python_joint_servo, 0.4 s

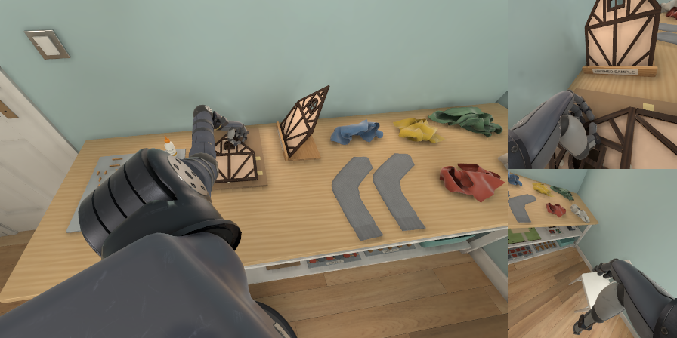R joints 70 122 -48 121 109 -69 6, 324 -488 408, 0 0 -100, 100 0 0, 96, tips 15 -12 123, 21 106 124, 4 106 125, -13 107 122, -28 104 102. L joints 24 37 57 44 41 -79 -52, 446 655 14, 12 -34 -93, -98 -19 -5, 0, tips 17 -35 106, 19 -56 108, 6 -44 68, -9 -41 61, -21 -40 55. Torso joints 746. Base. Head 55 50. Camera 94 62 653, 37 53 -77, 82 -58 0
right.servo_j([1.224, 2.127, -0.837, 2.105, 1.897, -1.198, 0.102])
right.gripper.move(0.096)
right.move_thumb(0.015, -0.012, 0.123)
right.move_index(0.021, 0.106, 0.124)
right.move_middle(0.004, 0.106, 0.125)
right.move_ring(-0.013, 0.107, 0.122)
right.move_little(-0.028, 0.104, 0.102)
left.servo_j([0.426, 0.649, 1.003, 0.760, 0.721, -1.381, -0.913])
left.gripper.move(0.000)
left.move_thumb(0.017, -0.035, 0.106)
left.move_index(0.019, -0.056, 0.108)
left.move_middle(0.006, -0.044, 0.068)
left.move_ring(-0.009, -0.041, 0.061)
left.move_little(-0.021, -0.040, 0.055)
torso.move(0.746)
base.move(0.000, 0.000, 0.000)
head.move(0.956, 0.874)

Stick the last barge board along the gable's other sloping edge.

right.servo_j([1.224, 2.127, -0.835, 2.106, 1.897, -1.199, 0.103])
left.servo_j([0.426, 0.649, 1.004, 0.757, 0.721, -1.380, -0.915])
left.gripper.move(0.008)
left.move_thumb(0.017, -0.030, 0.107)
left.move_index(0.018, -0.061, 0.108)
left.move_ring(-0.010, -0.041, 0.062)
left.move_little(-0.020, -0.040, 0.056)
head.move(0.955, 0.873)
